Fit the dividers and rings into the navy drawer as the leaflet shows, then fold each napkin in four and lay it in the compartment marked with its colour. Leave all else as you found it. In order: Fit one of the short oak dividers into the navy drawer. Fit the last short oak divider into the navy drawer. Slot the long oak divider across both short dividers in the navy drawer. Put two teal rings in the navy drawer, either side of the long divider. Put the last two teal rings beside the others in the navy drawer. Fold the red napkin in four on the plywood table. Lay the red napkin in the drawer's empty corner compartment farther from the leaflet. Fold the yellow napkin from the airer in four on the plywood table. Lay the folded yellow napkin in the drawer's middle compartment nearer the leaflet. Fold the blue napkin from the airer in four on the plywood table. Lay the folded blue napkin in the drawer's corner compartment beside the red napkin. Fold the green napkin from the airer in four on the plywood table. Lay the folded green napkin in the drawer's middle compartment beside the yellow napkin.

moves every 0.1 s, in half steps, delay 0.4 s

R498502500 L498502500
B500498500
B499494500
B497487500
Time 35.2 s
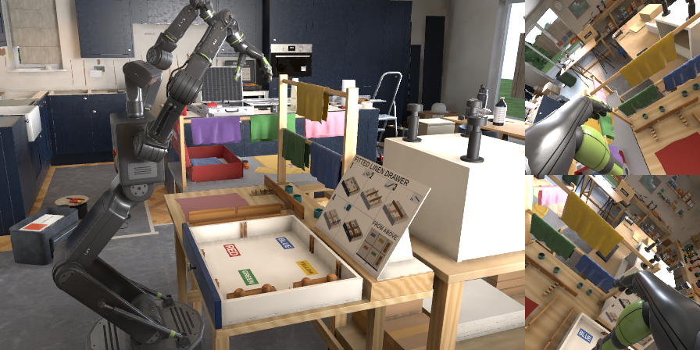C516 R491531672500600500593500538096t515488623i521606624m504606625r487607622l472604602e441533613 L461506757501600500407501463096t515512623i521394624m504394625r487393622l472396602e390516759

B496481500
B494474500
R499502496 B493468500
B492463500
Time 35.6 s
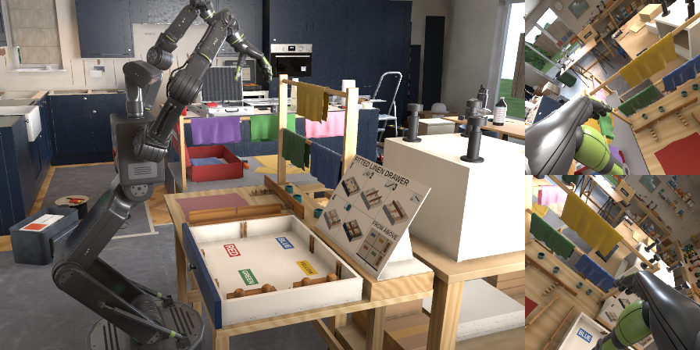C516 R491531670500600499593500538096t515488623i521606624m504606625r487607622l472604602e441533610 L461506755501600500407500463096t515512623i521394624m504394625r487393622l472396602e391516757

B492458500
B490453500
B489449500
B489446500
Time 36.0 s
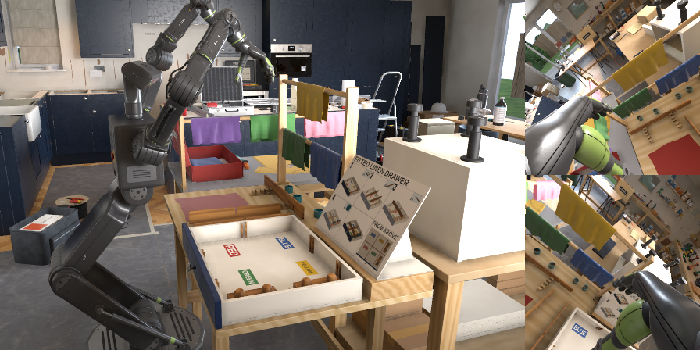C516 R493531657500600499593500538096t515488623i521606624m504606625r487607622l472604602e444533597 L464506741501600500407501463096t515512623i521394624m504394625r487393622l472396602e393516743

B488443500
B487440500
B487438500
B487437500
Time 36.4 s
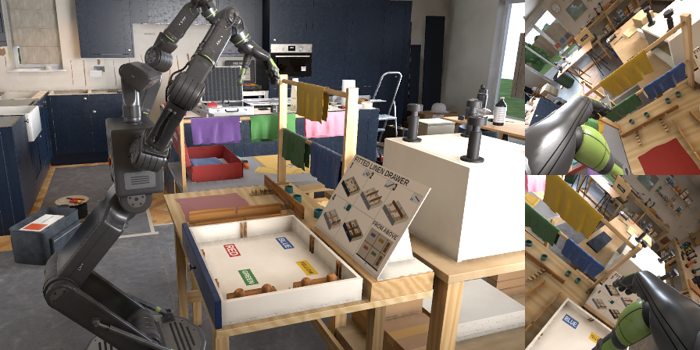C516 R498530632500600499593500538096t515488623i521606624m504606625r487607622l472604602e448533576 L468506717501600500407501463096t515512623i521394624m504394625r487393622l472396602e397516722

B487437500
B487437500
B487439500
B487440500
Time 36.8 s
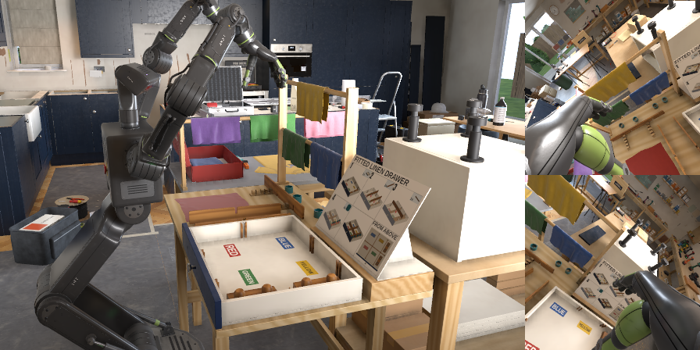C516 R502531608500600500593500538096t515488623i521606624m504606625r487607622l472604602e452533549 L472506693501600500407501463096t515512623i521394624m504394625r487393622l472396602e402516695

B488443499
B489445500
B489449500
B490453500
